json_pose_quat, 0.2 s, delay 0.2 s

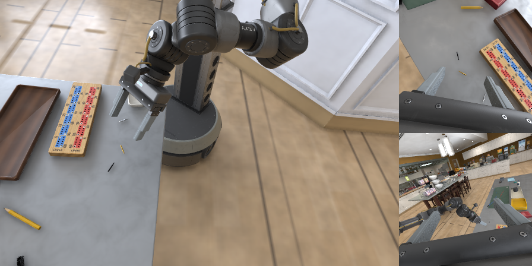R 473 -55 465, 48 87 -7, 87 -49 -7, 110. L 681 249 88, 56 -11 -82, -20 -98 0, 81. Camera 962 545 573, -59 -23 -78, -53 83 15
{"right": {"position": [0.473, -0.055, 0.465], "rotation": [0.367, -0.643, -0.349, -0.574], "gripper": 0.110}, "left": {"position": [0.681, 0.249, 0.088], "rotation": [0.031, 0.950, -0.093, 0.298], "gripper": 0.081}}

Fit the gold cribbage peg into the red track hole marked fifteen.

{"left": {"position": [0.684, 0.247, 0.085], "rotation": [0.011, 0.953, -0.029, 0.303], "gripper": 0.074}}
